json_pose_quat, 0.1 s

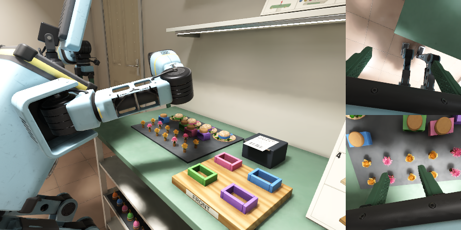R 558 -168 157, 17 -1 -99, -8 -100 -1, 54. L 366 215 205, 0 0 -100, 0 -100 0, 110. Base. Camera -104 -849 407, 69 65 -31, 68 -73 0
{"right": {"position": [0.558, -0.168, 0.157], "rotation": [0.000, 0.996, -0.038, 0.084], "gripper": 0.054}, "left": {"position": [0.366, 0.215, 0.205], "rotation": [0.000, -1.000, 0.000, 0.000], "gripper": 0.110}, "base": [0.000, 0.000, 0.000]}

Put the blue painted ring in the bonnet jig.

{"right": {"position": [0.595, -0.130, 0.141], "rotation": [0.001, 0.994, -0.060, 0.090]}}
